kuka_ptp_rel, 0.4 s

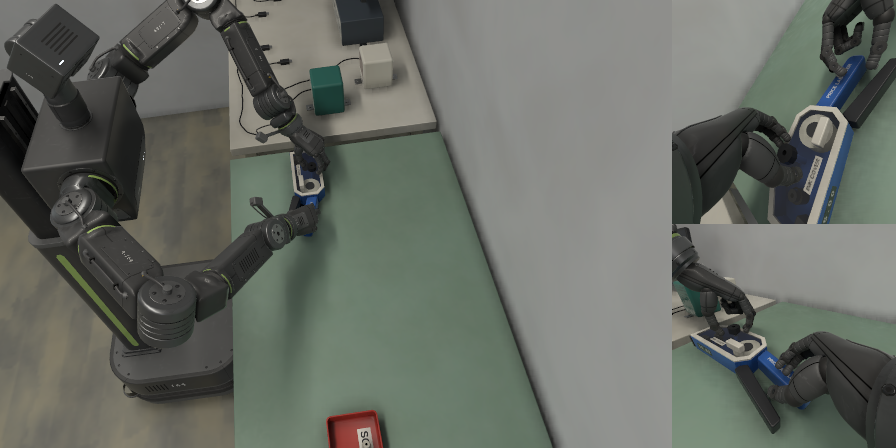R joints 101 57 -123 119 -126 14 -95, 484 -95 45, -11 63 -77, 97 23 6, 22, tips 13 22 105, 20 57 105, 5 57 105, -8 33 56, -18 33 50. L joints 122 23 -139 109 67 -27 69, 525 51 51, -1 1 -100, -84 54 1, 36, tips 12 -15 105, 20 -63 105, 5 -64 105, -8 -34 55, -18 -34 49. Torso joints 608. Base. Camera 538 -912 1080, 2 60 -80, 99 -12 -6

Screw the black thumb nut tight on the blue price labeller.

R: PTP_REL {A1 -0.04, A2 0.03, A3 0.02, A4 0.02, A5 -0.06, A6 0.00, A7 0.02}
R: GRIP(25.3)
L: PTP_REL {A1 -7.14, A2 -6.28, A3 11.20, A4 -2.90, A5 3.23, A6 -35.31, A7 34.85}
L: GRIP(36.3)
L: SET_little({little_x -0.1, little_y 0.5, little_z 0.9})
